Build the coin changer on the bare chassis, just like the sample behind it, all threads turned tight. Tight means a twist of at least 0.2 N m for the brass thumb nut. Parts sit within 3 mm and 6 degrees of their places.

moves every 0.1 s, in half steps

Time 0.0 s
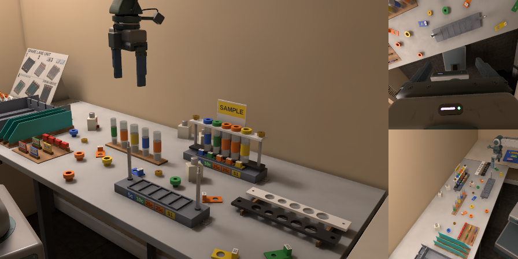C519 R458549493500600500562500422110e387490441

R500500500500500500485
R498512509
R497532523500500500463
R499562542
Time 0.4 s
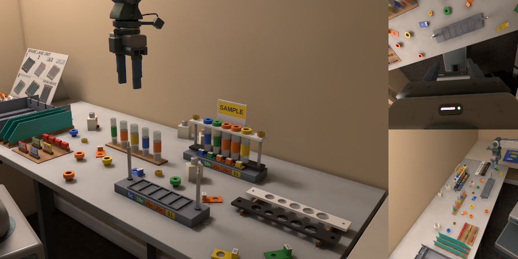C519 R458554496500600500562500421065e388490442

R499588557500500500474
R498604566
R496608568500500500488
R495606566
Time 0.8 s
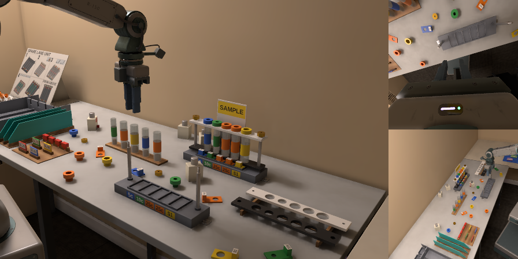C519 R457576510500600499562500422028e396492450

R496606565
R496606568
R496606568
R496604568
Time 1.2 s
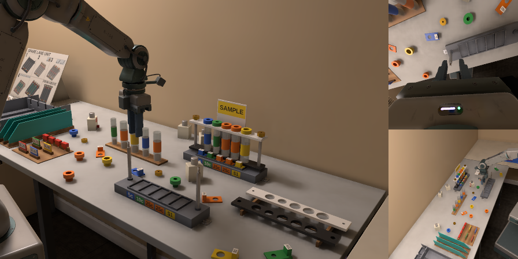C519 R456600525500600499562499422028e407498462

R496604568
R498604569
R496606568
R496594558
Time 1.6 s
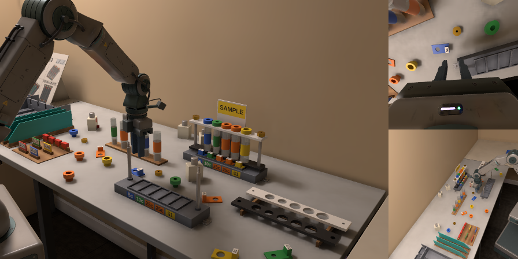C519 R455622539500600499562499422028e417509478

R498574539
R500546520503498500500
R501518508
hold
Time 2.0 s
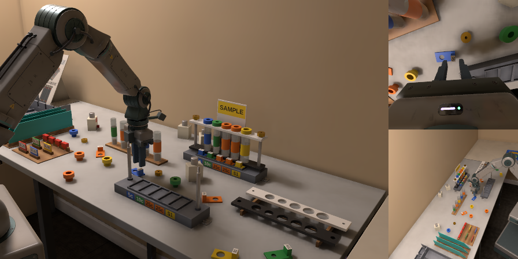C519 R455631543500600500563500422028e421516485

hold
R500502500
R502514501
R503528502
R503534502499500502500
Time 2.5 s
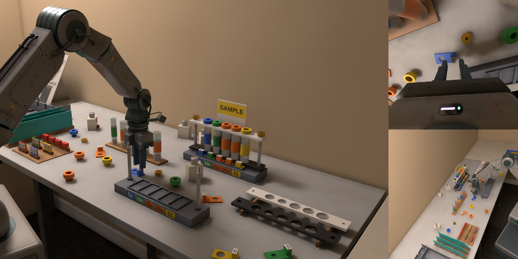C519 R456634544500600500563500422028e422518487

R503530500
R501522498
R498514499
R498506499
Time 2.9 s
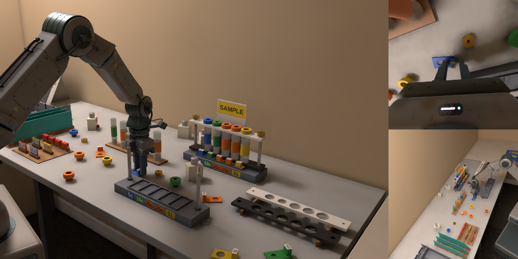C519 R456639544500600500563500422028e423520489

hold
R501500498500500500478
R500500500
hold
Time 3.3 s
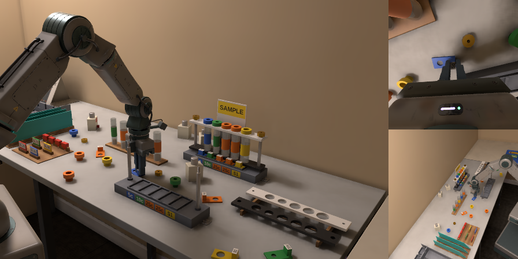C519 R456639544500600500563500422011e423520489

hold
hold
hold
R500480497500502500500
R500454493500506500500
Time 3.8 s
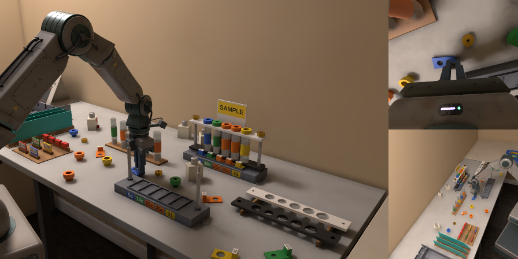C519 R456636544500600500562500421011e423520488

R501420486500514500500
R501394478500522500500
R501382476500526500500
R500382470500530500500
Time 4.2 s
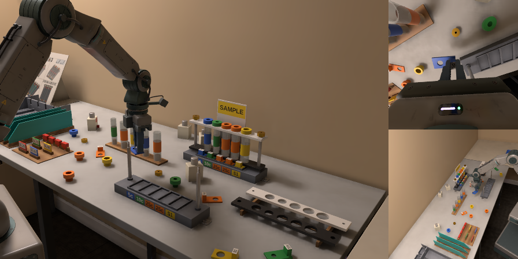C519 R456614539500600500548500412011e416509479

R499390462500540500500
R500400450499552502500
R500424440499562502500
R501450436497566500500
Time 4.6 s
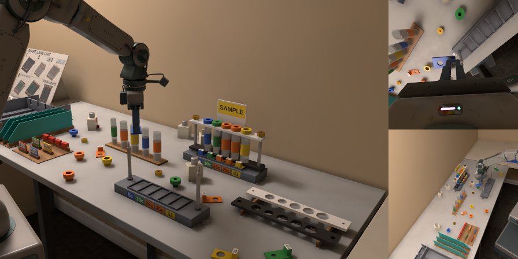C519 R456594527500600501509501400011e406499467

R501474433497568500500
R499496432500570500500
R499524432500570500500
R500552437500566500500
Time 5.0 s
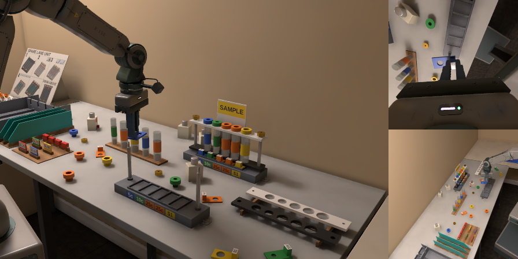C519 R456594514500600501464500407011e400495460

R500584450498552499500
R499606464498536499500
R499616479500522500500
R500612490500510500500
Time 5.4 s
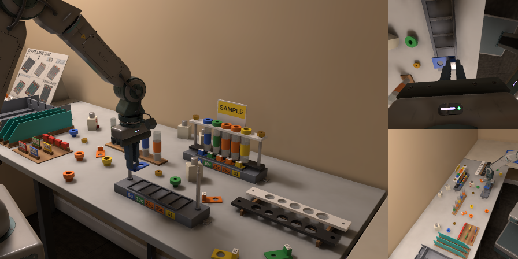C519 R456619506500600500437500422011e406498465

R501584496
R500550500
R498520499
hold
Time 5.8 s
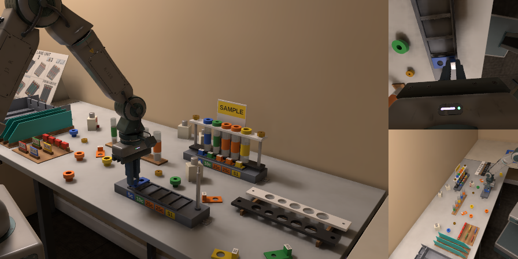C519 R456629506500600500437500422011e411503471

R500500500
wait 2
R502502501
R502504504
R502506504
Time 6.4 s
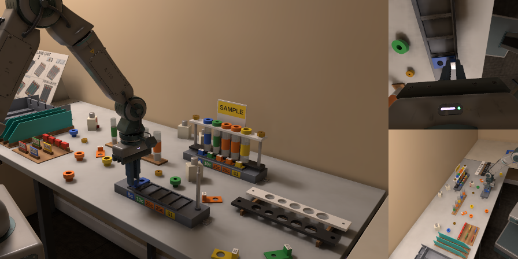C519 R456629506500600500437500422011e412503471

R502506501
R500506500
R500506500
R500508500
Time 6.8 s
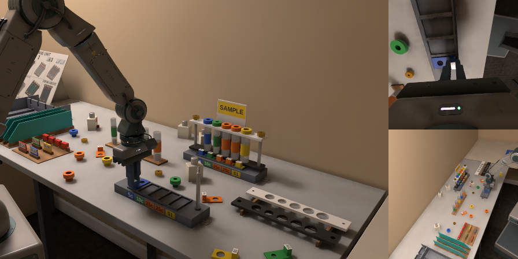C519 R456630506500600500437500422011e413504472

R500508500
hold
hold
hold
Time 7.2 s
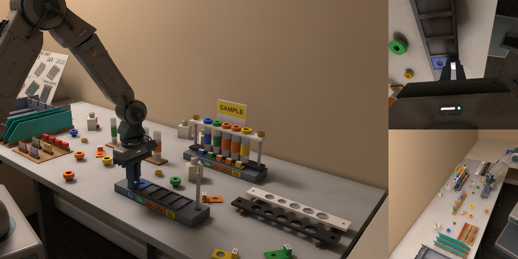C519 R456631506500600500437500422011e413504473

R500500497500500500511
hold
R500500500
hold
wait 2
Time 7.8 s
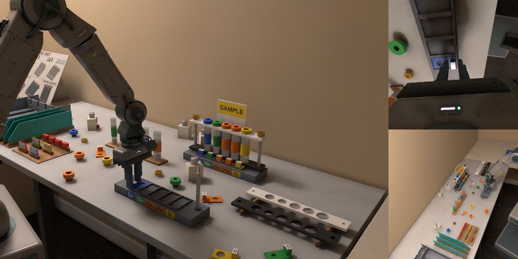C519 R456632506500600500437500422022e413504473

R504472498500498500500
R512444491500492500500
R538428473502472501500
R568428456502452501503
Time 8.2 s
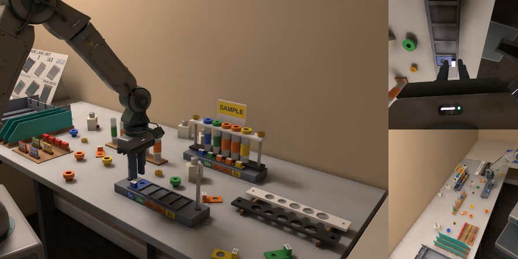C519 R462620503500600501449500414022e411501467

R587430445500442500500
R586430442500438500500
R585430444500438500500
R586434442500436500500
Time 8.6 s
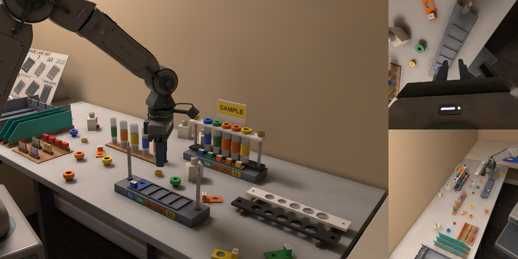C519 R481604490500600501492500400025e414499457

R590440440500436500500
R592444439500434500503
R596454437501432498500
R597468435501430498500
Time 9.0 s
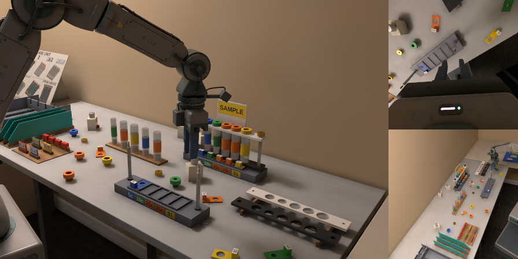C519 R501593477499600501541501409028e423502450

R598494434498430499500
R597520435498430499500
R594542438501430498500
R592554439501432498500
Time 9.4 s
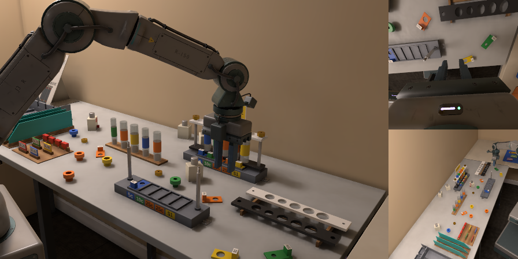C519 R521598463499600500581501442028e438511445

R588564441501436498500
R585572444501440498500
R584576446500440497500
R581576446500440497500
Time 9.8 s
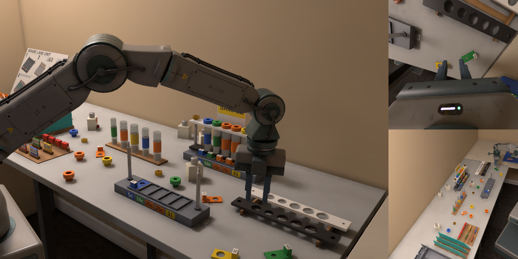C519 R540613451499600500599501484028e455528438

R581576446501440498500
R579576449501444498500
R561568459500456497500
R539554475500470497500
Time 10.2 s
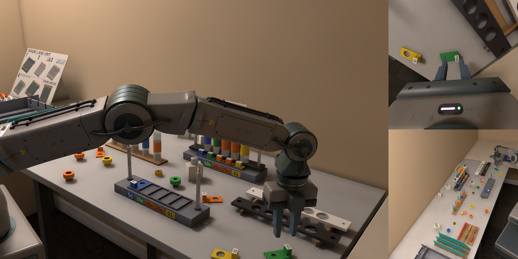C519 R555628441499600500598501520028e468553432

R518528489
hold
hold
R499498502500500500500
